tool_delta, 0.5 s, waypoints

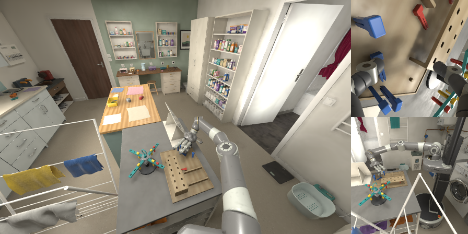R 69 798 621, -45 73 -51, -49 -68 -55, 81, tips 0 -54 176, 30 122 159, 0 50 178, -30 123 159. Base. Camera 1737, 0 58 81, 100 0 0

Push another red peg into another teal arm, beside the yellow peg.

R491503498500469535507t500494500i500503497m500500500r500502498 B500500500
